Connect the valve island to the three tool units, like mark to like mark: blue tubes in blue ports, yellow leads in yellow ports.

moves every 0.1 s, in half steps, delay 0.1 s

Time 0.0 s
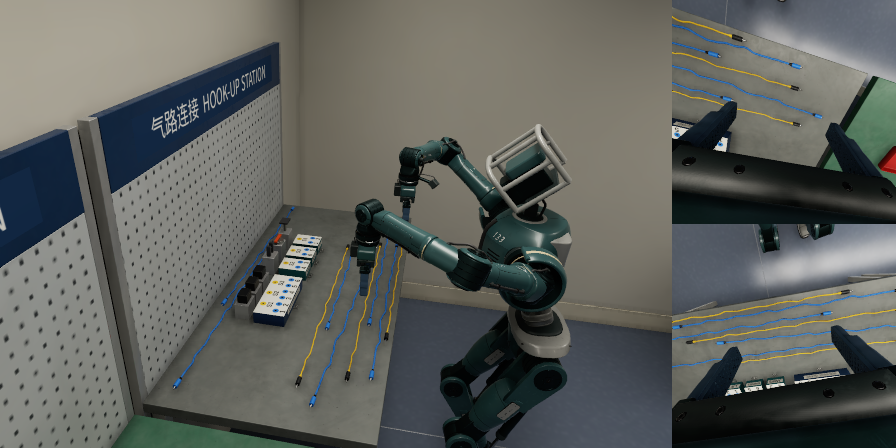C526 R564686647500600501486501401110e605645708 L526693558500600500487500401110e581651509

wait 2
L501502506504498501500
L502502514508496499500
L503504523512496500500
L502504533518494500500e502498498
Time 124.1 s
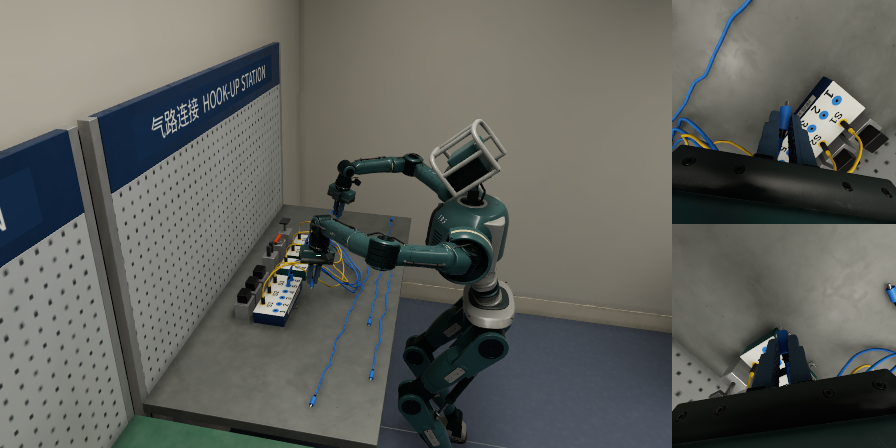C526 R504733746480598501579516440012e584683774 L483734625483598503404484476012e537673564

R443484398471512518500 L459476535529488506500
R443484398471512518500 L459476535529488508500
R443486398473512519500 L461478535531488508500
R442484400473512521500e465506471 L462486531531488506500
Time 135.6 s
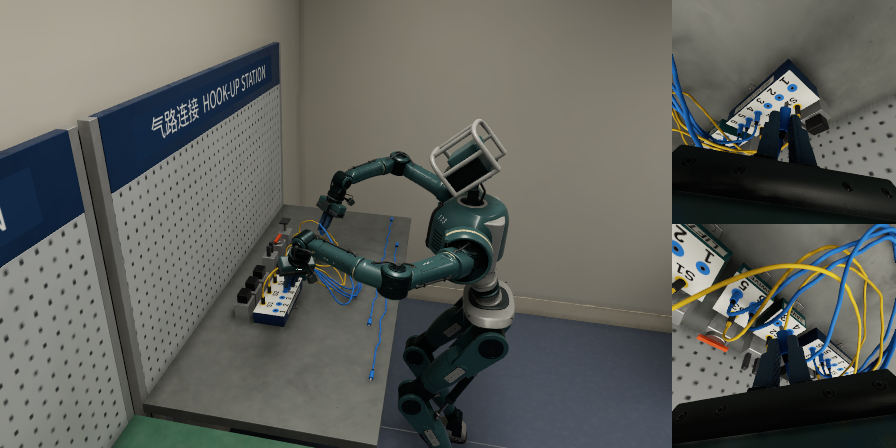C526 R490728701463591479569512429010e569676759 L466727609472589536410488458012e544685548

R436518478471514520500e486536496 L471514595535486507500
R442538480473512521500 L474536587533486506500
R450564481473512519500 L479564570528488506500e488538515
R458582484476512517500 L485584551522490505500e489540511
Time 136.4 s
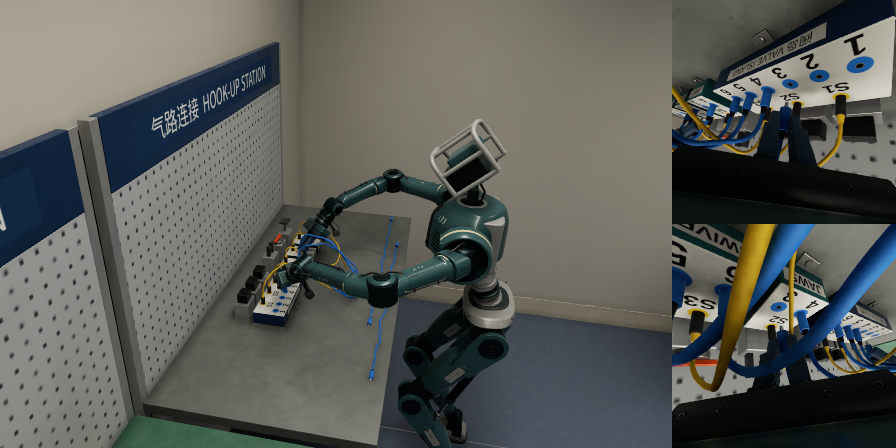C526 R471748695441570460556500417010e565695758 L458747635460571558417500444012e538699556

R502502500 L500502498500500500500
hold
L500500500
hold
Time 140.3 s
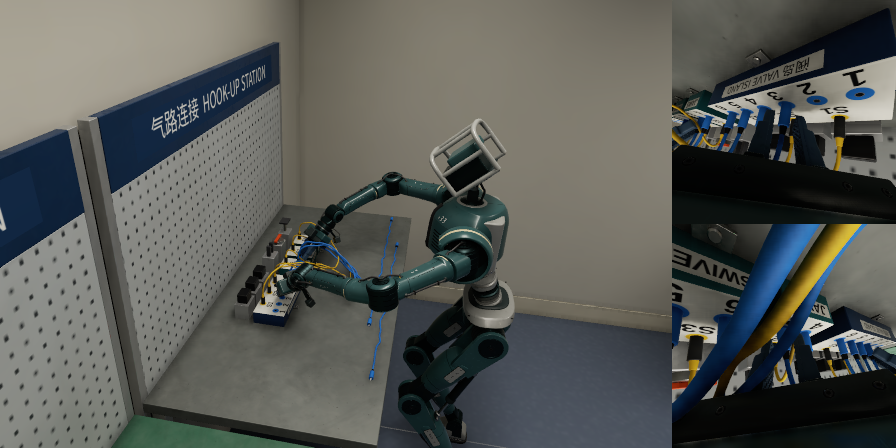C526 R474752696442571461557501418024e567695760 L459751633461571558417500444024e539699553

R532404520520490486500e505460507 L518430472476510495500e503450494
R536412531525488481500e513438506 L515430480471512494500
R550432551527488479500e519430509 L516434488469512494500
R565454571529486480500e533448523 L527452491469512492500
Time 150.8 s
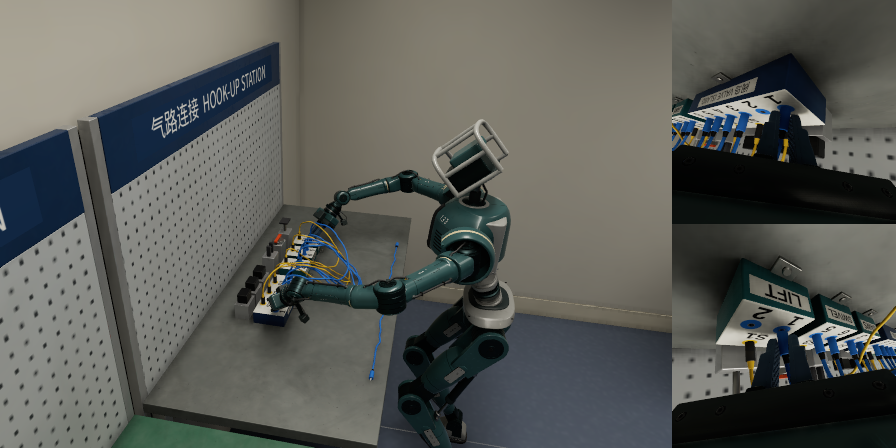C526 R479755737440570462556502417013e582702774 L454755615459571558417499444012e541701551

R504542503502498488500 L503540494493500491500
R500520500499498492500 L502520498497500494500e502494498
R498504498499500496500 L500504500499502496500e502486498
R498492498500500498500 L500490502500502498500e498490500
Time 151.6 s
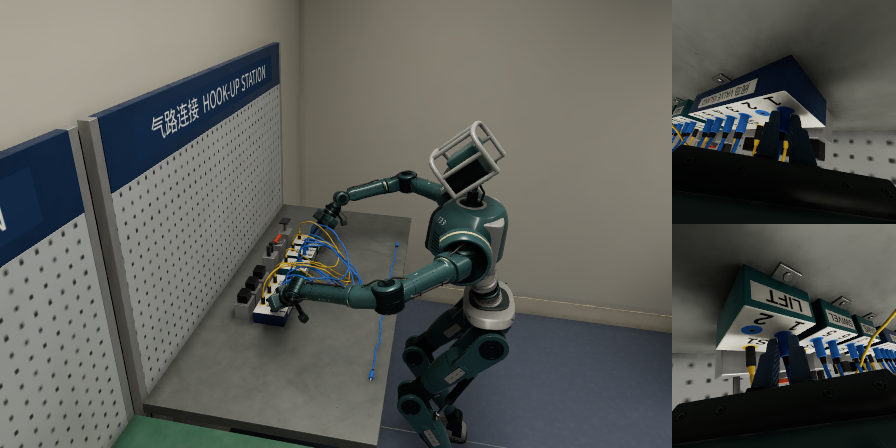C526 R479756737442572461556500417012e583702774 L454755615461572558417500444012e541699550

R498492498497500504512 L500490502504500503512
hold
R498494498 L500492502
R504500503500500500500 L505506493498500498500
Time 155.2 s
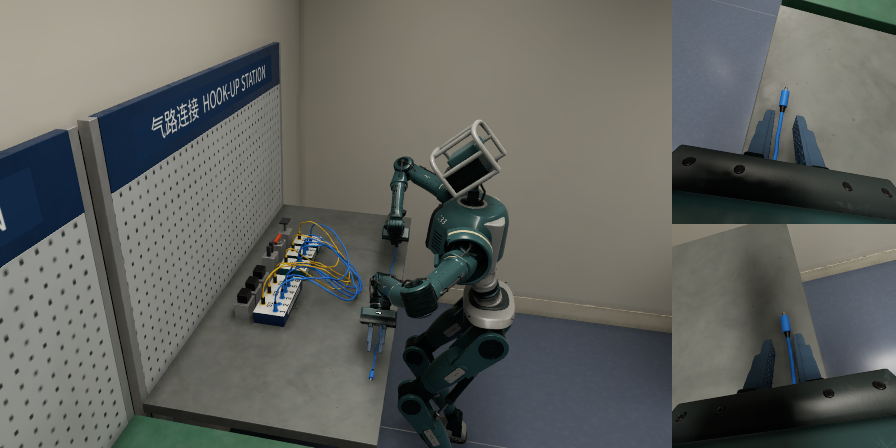C526 R572759743513571569598501481024e578685770 L535758562486571431402500520024e559690534

R511528540e527504522 L493528459e539522477
R514538546 L490536452e544532471
R510540544e522508515 L492540455e539530477
R508538529500500498500e515518512 L494538469e522524487
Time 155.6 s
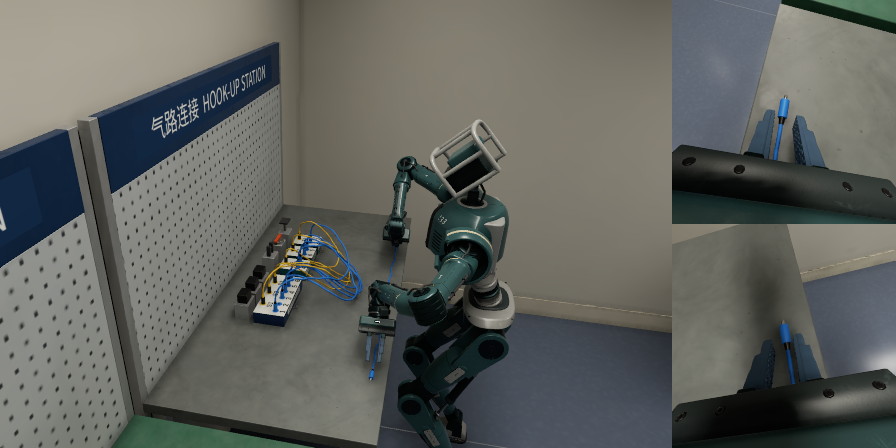C526 R574764750513571569598501481024e583687774 L534763555486571431402500519024e566694529

R502530514 L498532484
R501520506500500500500 L499518496
hold
L500504500
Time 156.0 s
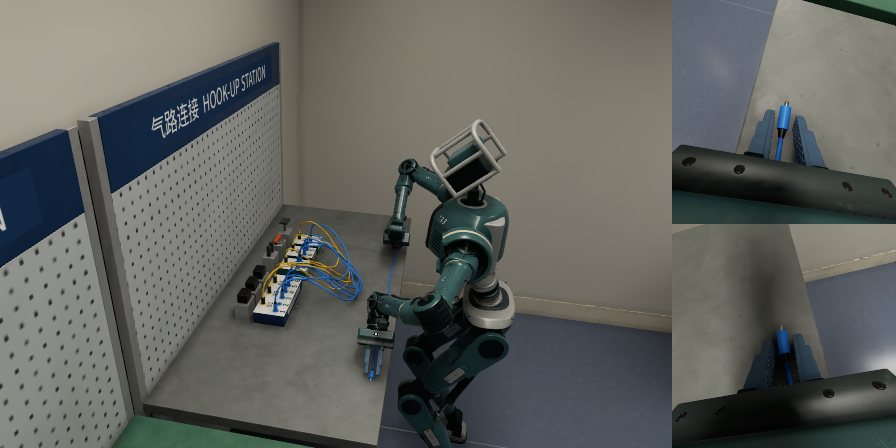C526 R575770753513571569598500481024e585690775 L533769551486571431402500520024e568697528

R500504502500500500476 L500504500500500500476
hold
hold
hold
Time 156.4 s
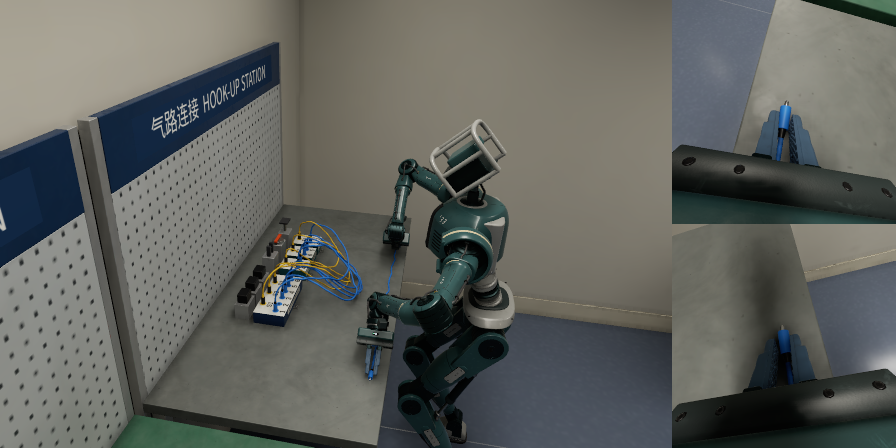C526 R574770754512571570598501481013e584690775 L532769551485570430402499520013e568697528

hold
hold
R496478497490504503500 L497474506510494499500
R490452497481508510500 L492444513522490503500
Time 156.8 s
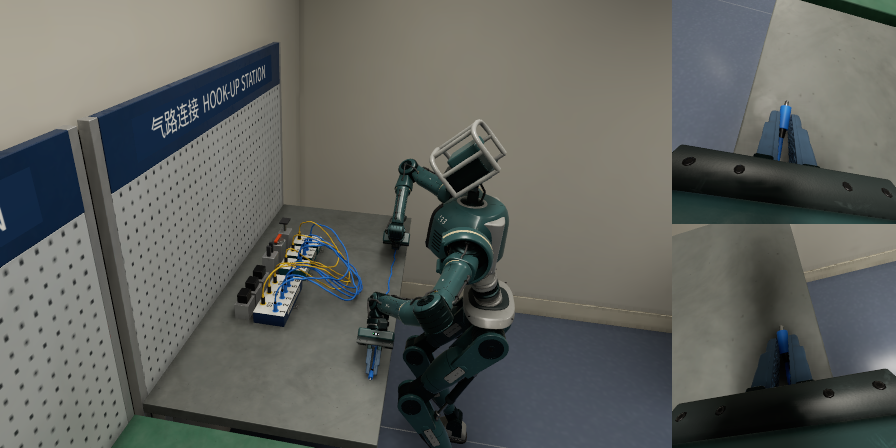C526 R574770754513571569598501481012e584690775 L533769551486571431402499519012e568697528

R483428494476512515500 L485420520529486508500
R475420493474514517500 L479414525531486508500
R467422494471514518500 L472418533531484508500
R461430493471512518500 L465428536531484508500
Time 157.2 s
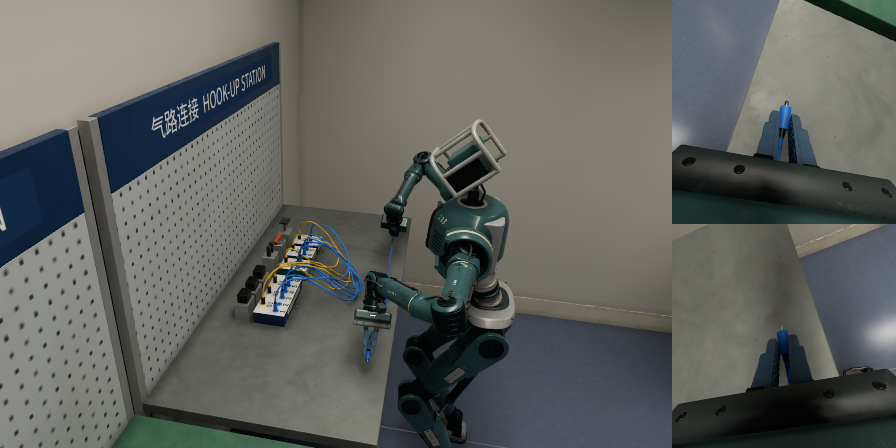C526 R569754753509584554596508472012e600683782 L529752555488584447401491509012e578695524

R452438494471512518500 L458438543533484508500
R444446495471514518500 L451450548533484510500
R434458493471514520500e516488500 L444462555533484510500
R428466495471512520500 L440470559533486510500
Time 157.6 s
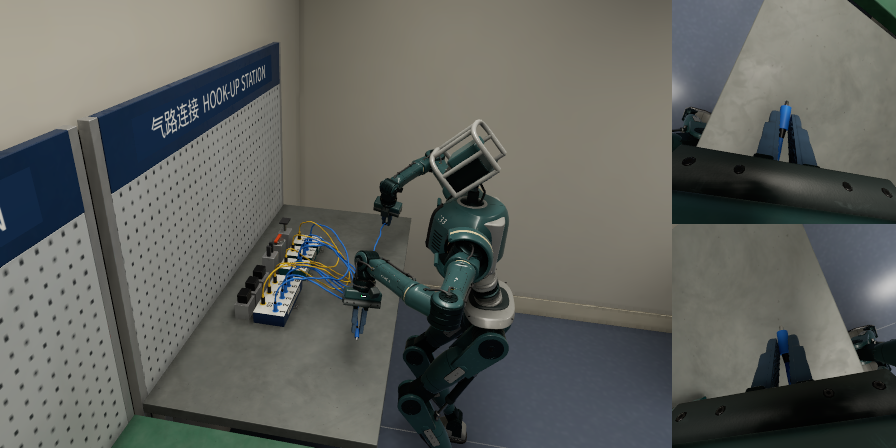C526 R559741751501594534591513460012e611681785 L520739565487593467401484494012e575692525

R420474494471512520500 L433478564533486508500e461474519
R416480495471514518500 L431482568535484509500
R412484495473514519500 L429484567533484510500
R412484495473512521500 L429486567533484510500
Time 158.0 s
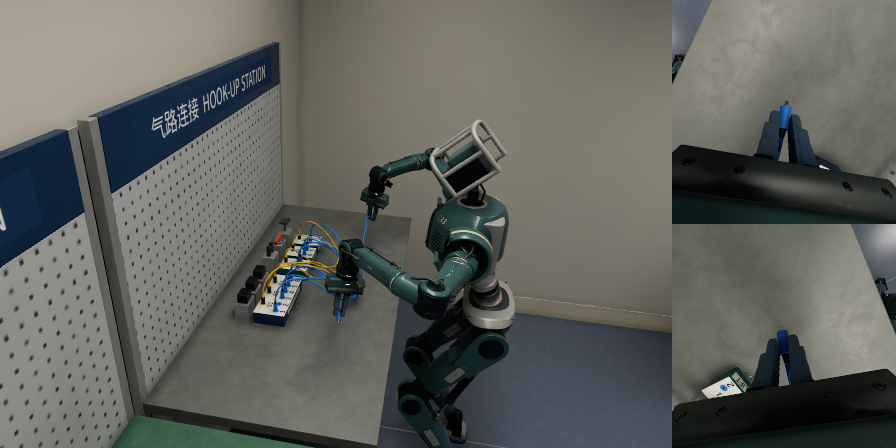C526 R539736750489599512583516447012e608679784 L504734581483598492405481476012e564686531

R412482495473512521500 L429484567533484510500
R412482497471514520500e477496493 L429484567535484511500
R412482495471514520500e473494490 L429484567535486511500
R412480495471514520500 L429484567533486510500
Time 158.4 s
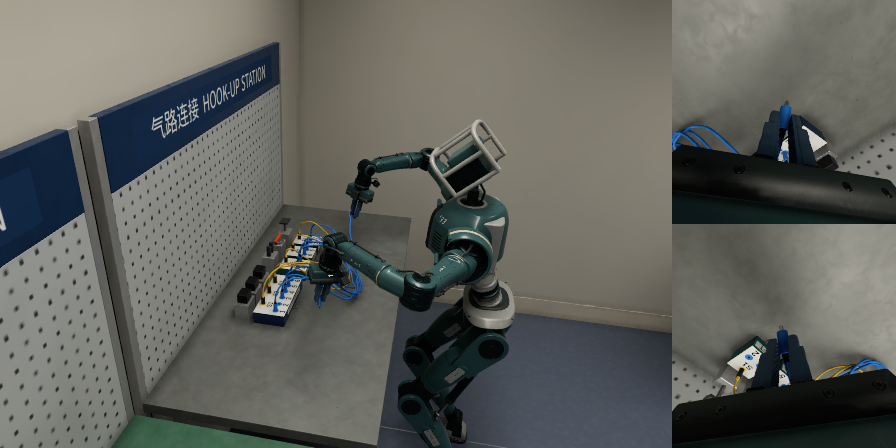C526 R522732749477597495577515437012e604679782 L490731594477597512409483463012e558685535

R412480497471512520500 L429482567533484510500e466492530
R412482497473512521500 L429482567533484510500
R414486495473514521500 L427484565533484510500
R416496495471514520500 L429496563533484510500
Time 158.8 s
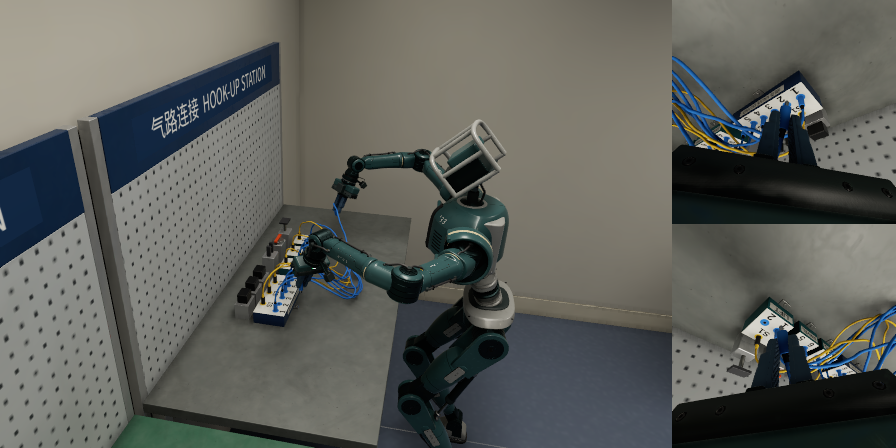C526 R501727748460589476567510426012e595680779 L473726610467588534416488448012e548684543

R418518497471512520500 L433514562533484510500
R426540496473512519500e469532490 L438538556533486510500
R438566496476512517500e477544493 L448566546529488508500
R452582496480510516500e477550493 L461586533523488507500
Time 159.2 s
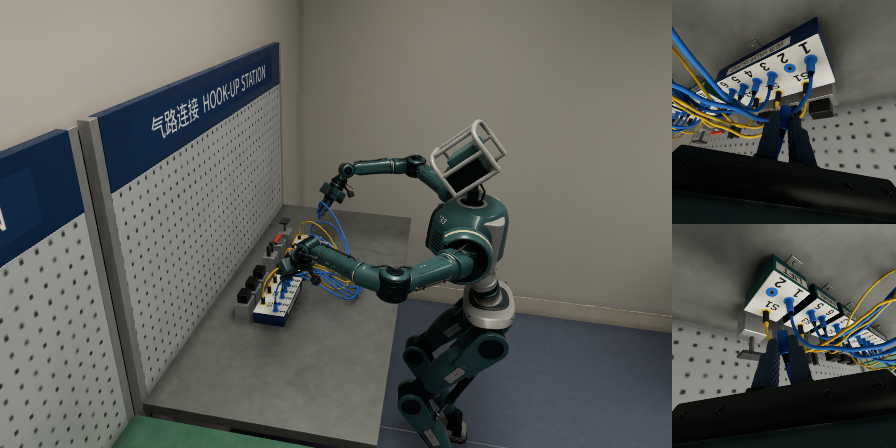C526 R486732747448578465560504420012e590685778 L461731621458577548421496438012e544688548

R472582498487506510500 L477584521515492506500e489538511
R488564498493502505500 L491570509
R496534497 L498542500502498500500
R500514500
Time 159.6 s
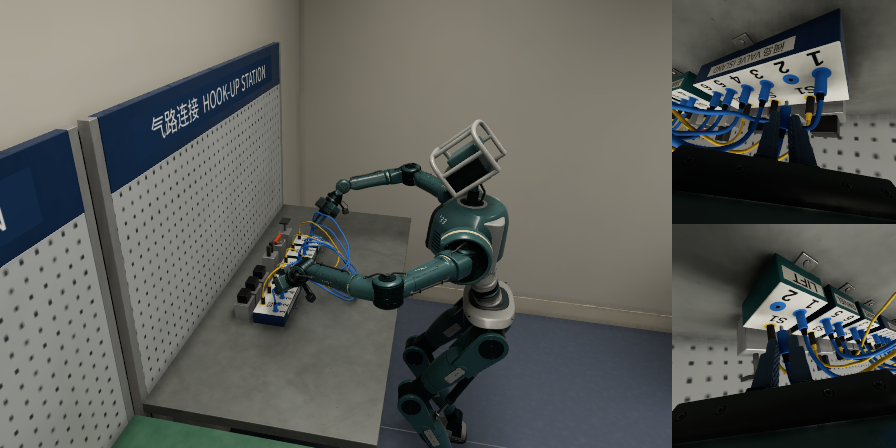C526 R481748747441570460556500417012e586695776 L456746625453570554425500434012e541697551

L503506496
hold
hold
hold
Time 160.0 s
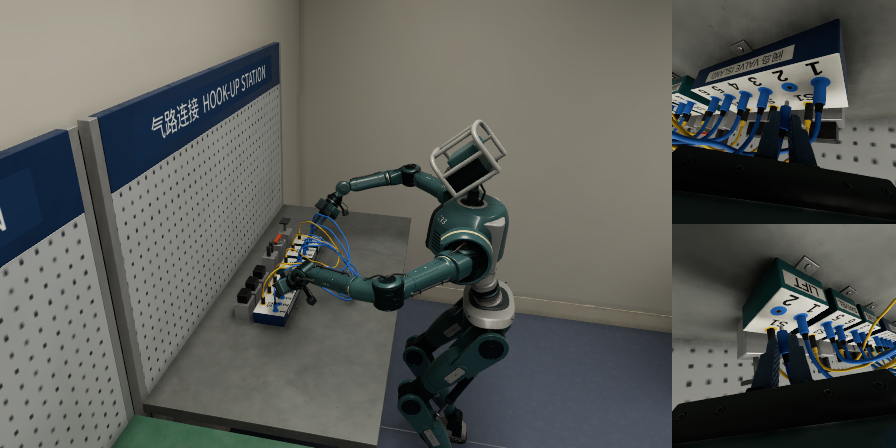C526 R481748747442571460557500418012e586695776 L456747625453571553425500434012e541697551

hold
hold
hold
hold
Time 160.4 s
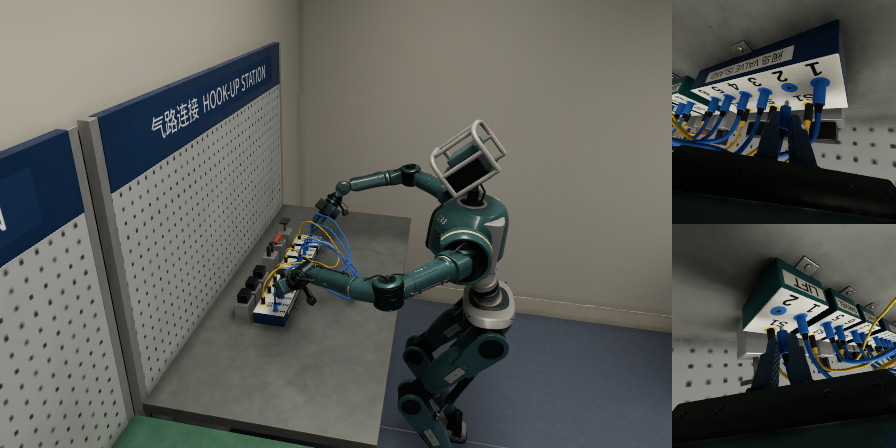C526 R481748747442571460557500418012e586695776 L456747625453571553425500434012e541697551

R500512500 L500510500
R502524500 L500520500
R500524500 L500522502
R500516500 L500516502
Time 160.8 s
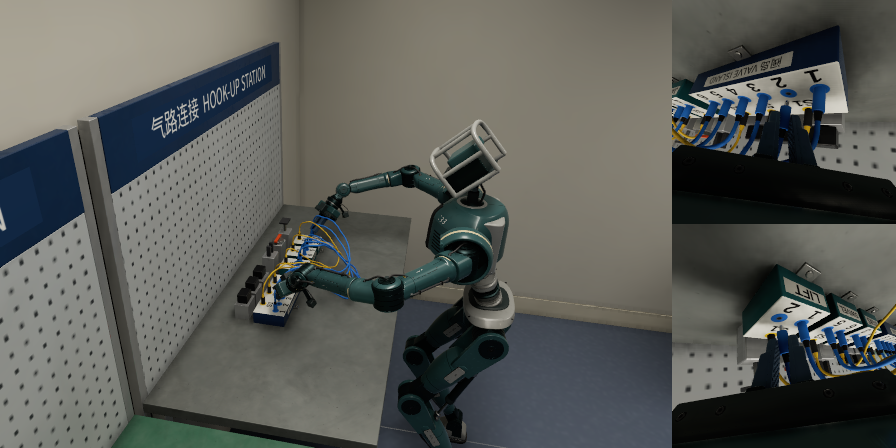C526 R481752747442571460557500418012e586697776 L456750625453571553425500434012e541698551

R500512500 L500512500
R502510500 L500510498
R502512500500500498500 L500512498498500498500
R502516500 L502516498
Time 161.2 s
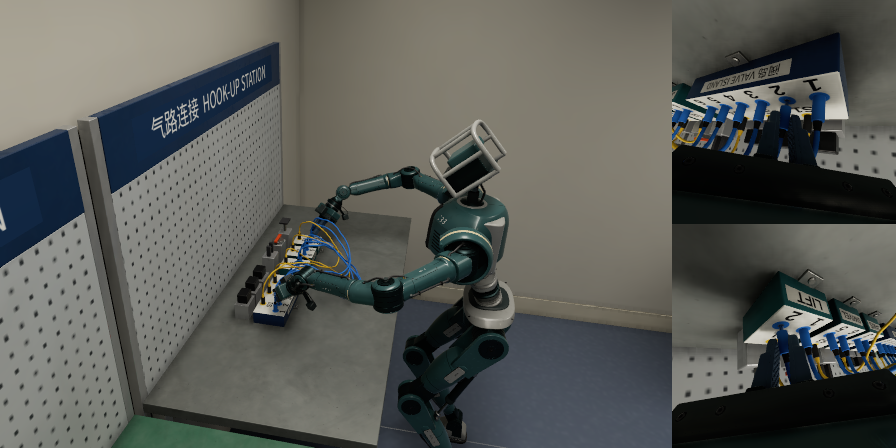C526 R481754747441571460556500417012e585698776 L456752625453571553425500434012e541699552

R504530503503500494500 L504530497495500495500
R506544503505500491500 L505544495493500493500
R507556505506500489500 L507558493491502491500
R509566505506500487500 L507568493489502489500
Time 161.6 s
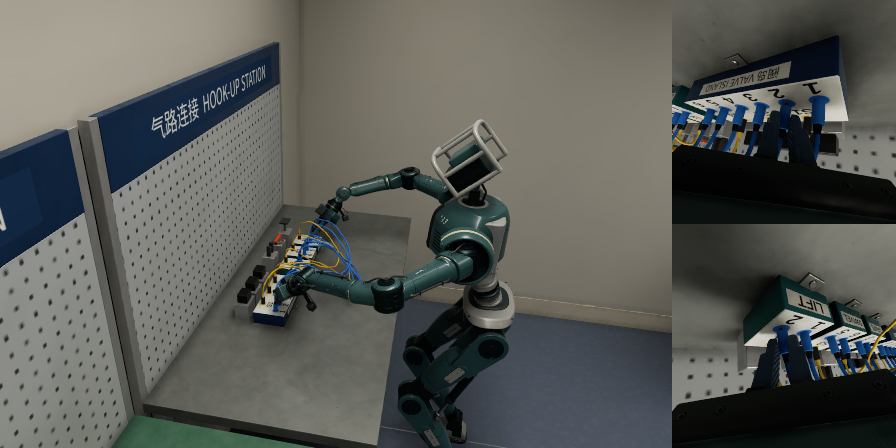C526 R481755747441571461556501417012e585698776 L456753625453570553425499434012e540700552

R509562505 L507570493
R507558505 L507566493490500487500
R506542503504498488500 L503540496493500489500
R502522500501498494500 L500518500497500494500e498494502
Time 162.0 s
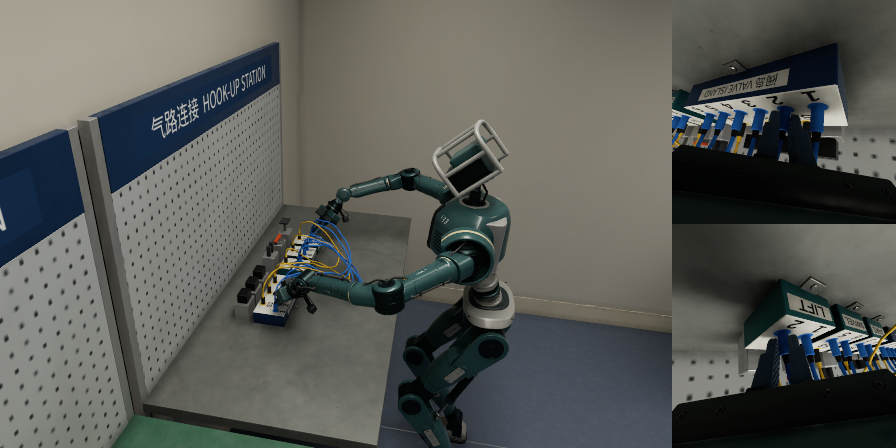C526 R481756747441570461556501417012e585700775 L456755625453570553425499434012e540701552

R502506498501498496500 L500504502499500496500
R500494498500498498500 L497490504500500498500
R500492498 L497488504
R500490498
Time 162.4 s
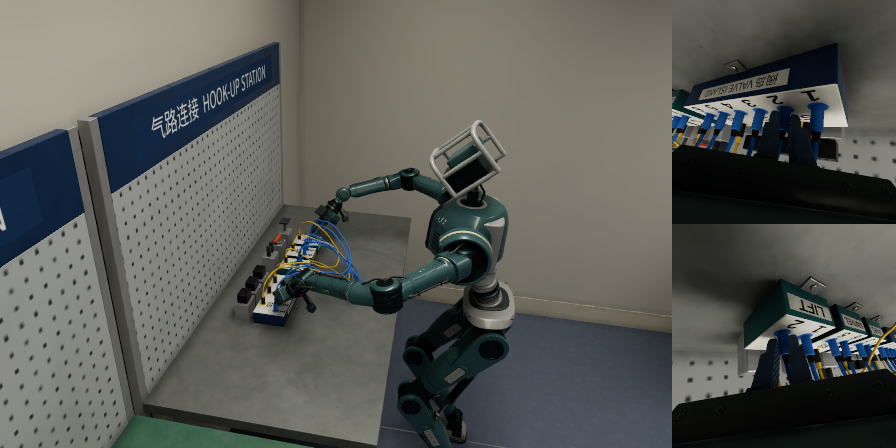C526 R481756747442571460556500417012e586699776 L456755625455572553425500434012e540700552

hold
hold
R500492498498500502512 L500490502503500504512
R500494498
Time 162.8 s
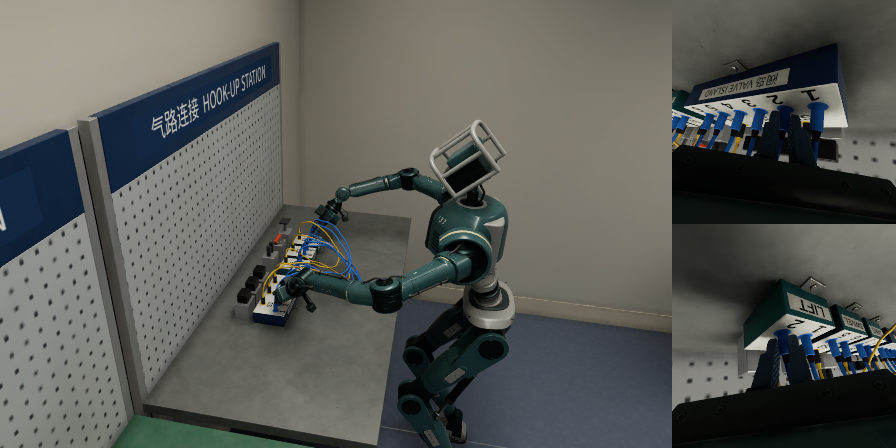C526 R481756747442571460557500418012e585699776 L456755625455572552425500434012e540700552

L500498500
R504504503 L500502498
R517484512 L512482487
R530456520e532472520 L523454475
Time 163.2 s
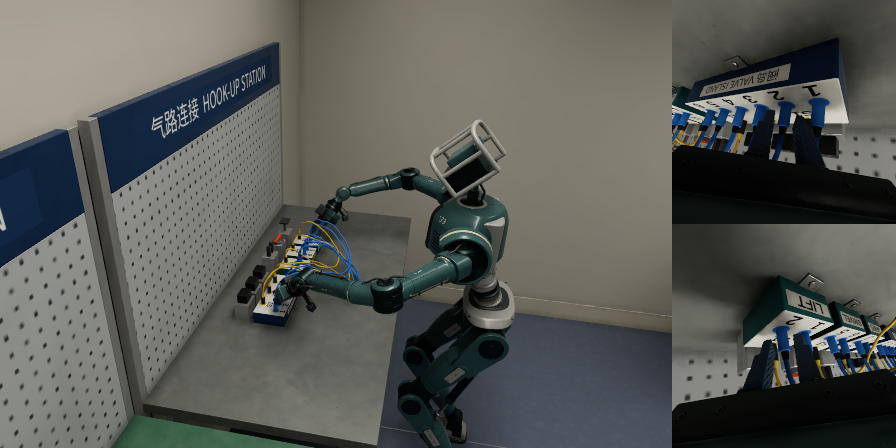C526 R481754747442571460557500418024e586699776 L456753625454571553424500434024e541700552

R532426520 L524426471
R524410515 L519410476
R524406517 L517404478e523462477
R530406520 L521404475
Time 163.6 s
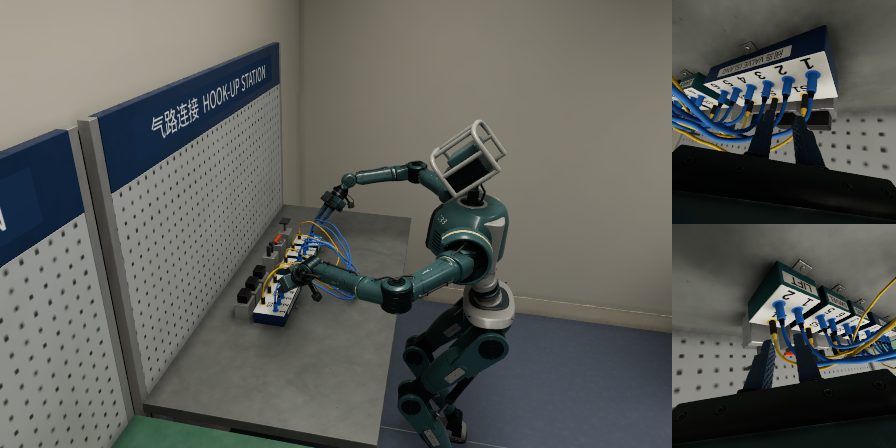C526 R487738751441571460557500418024e593693780 L461737619453570553425500434024e546695545

R543414528 L533414464
R552426535e550480517 L540426453
R550446535e547486514 L540446455
R541464528498500500500e539494511 L533464464
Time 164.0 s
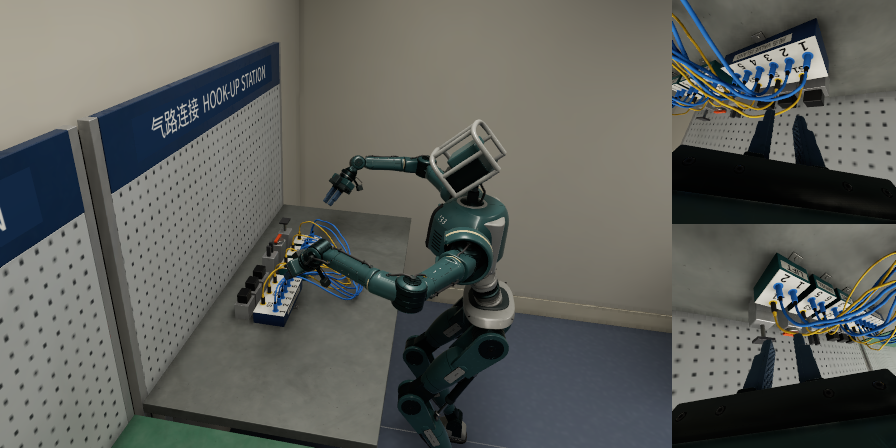C526 R497720758441571460556501417024e602687783 L469719610453570553425499434024e553689538

R522484515e522496505 L517484480500500498500
Re506498501
hold
hold
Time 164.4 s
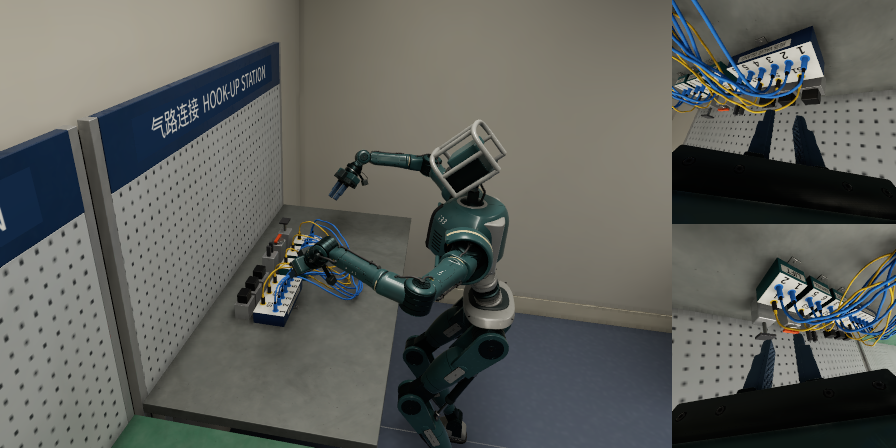C526 R501717761442570460557500418024e608686785 L472716607454571553425500434024e558688535

hold
hold
hold
hold
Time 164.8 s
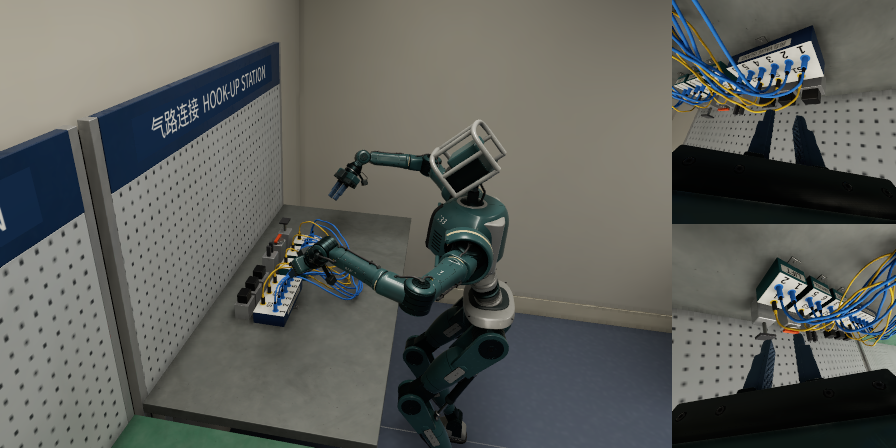C526 R501717761442570460557500418024e607686785 L472716607454571553425500434024e558688535

hold
hold
hold
hold
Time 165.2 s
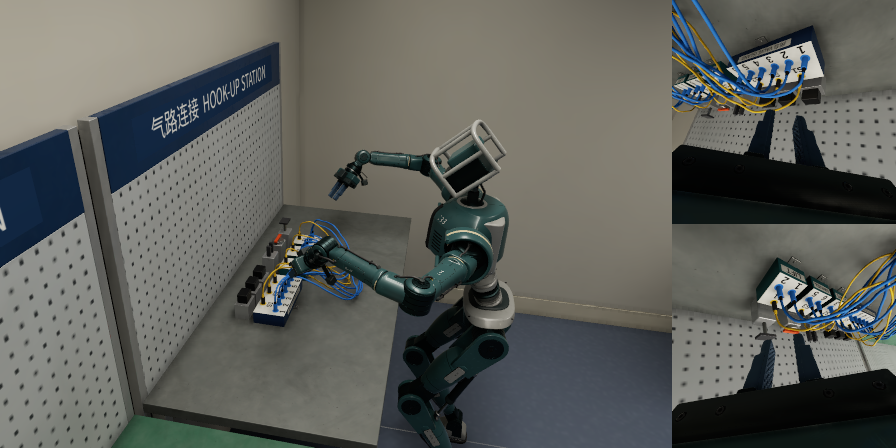C526 R501717761442570460557500418024e607686785 L472716607454571553425500434024e558688535

done
